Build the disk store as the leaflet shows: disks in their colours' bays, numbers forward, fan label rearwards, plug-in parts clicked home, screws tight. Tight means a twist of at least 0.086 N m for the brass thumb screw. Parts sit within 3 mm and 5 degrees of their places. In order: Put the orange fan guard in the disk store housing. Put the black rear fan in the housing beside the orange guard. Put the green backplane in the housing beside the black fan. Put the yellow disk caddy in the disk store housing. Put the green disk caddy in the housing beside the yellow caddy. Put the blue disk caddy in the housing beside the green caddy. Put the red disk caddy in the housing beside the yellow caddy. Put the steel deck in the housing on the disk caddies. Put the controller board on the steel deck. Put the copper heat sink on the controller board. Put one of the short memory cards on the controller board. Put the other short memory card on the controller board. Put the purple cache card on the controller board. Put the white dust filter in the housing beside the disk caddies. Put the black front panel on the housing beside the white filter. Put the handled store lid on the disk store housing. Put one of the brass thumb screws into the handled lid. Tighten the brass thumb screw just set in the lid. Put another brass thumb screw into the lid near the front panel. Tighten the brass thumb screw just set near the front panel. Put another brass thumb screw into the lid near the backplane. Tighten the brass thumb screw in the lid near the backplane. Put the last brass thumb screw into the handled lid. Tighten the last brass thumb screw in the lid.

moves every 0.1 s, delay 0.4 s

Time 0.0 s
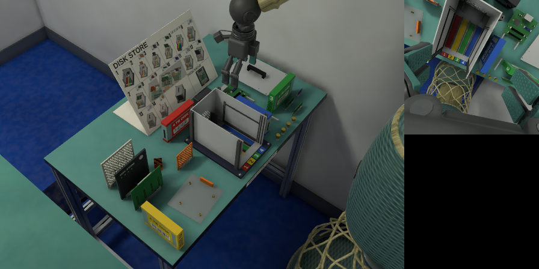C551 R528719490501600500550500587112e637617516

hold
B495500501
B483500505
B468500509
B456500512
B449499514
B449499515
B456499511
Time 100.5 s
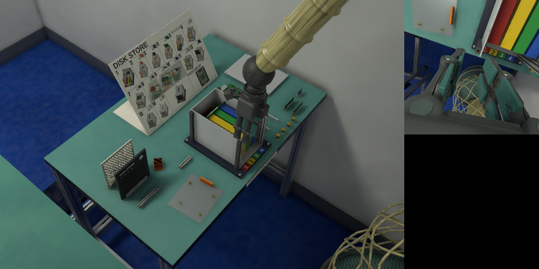C551 R530743450494600492561510579032e598583442

R479549492502498500500
R479548492502498500500
R480546493502499500500
R482543494501499500500
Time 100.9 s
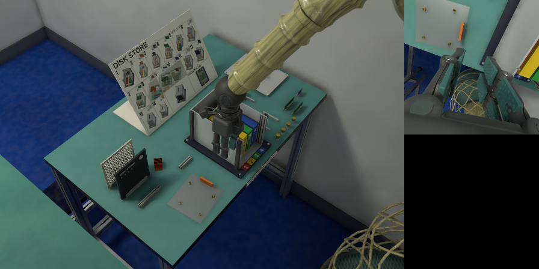C551 R516756444498600497557504582032e584596431

R487533495501499500500
R492521497501499500500
R497510498
hold
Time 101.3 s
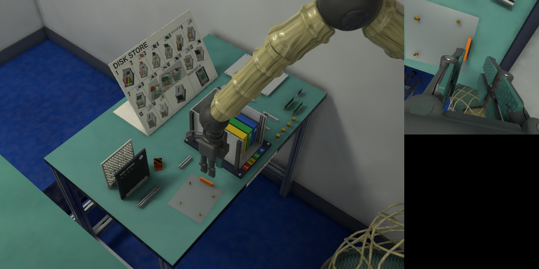C551 R507776441500600499555501583032e570614427

R500500500
hold
R500501500500500500497
R501509500
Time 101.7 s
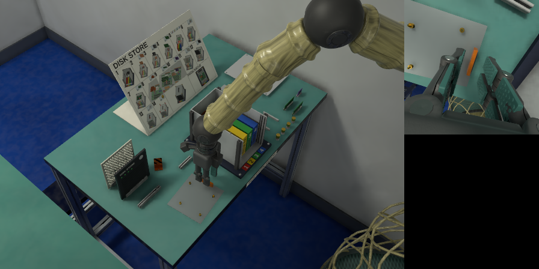C551 R503784439500600500554500584032e565623426

R501517500
R501520500
R500517500
R501510500
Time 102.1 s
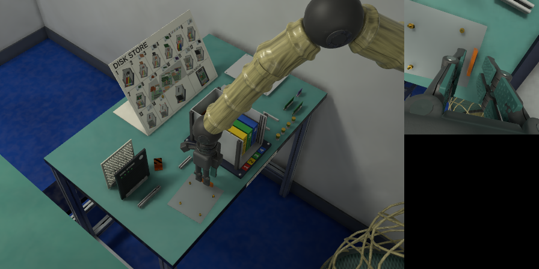C551 R503785439500600500554500584029e564624426

hold
hold
R500499499500500501471
hold
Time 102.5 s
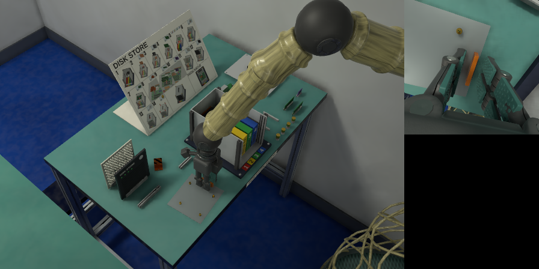C551 R504793439500600500554500584029e561629427

hold
hold
hold
hold
